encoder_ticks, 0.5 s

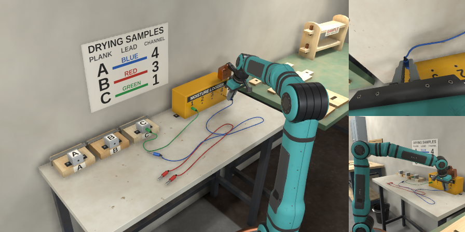R joints 20 1 105 13 58 -39, 693 -191 58, 32 8 -95, -23 97 1, 13. Camera -491 761 919, 74 -39 -55, -47 -88 1
2280,2061,3245,2192,2711,1606,13

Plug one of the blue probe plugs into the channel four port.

2267,2080,3225,2180,2710,1629,0
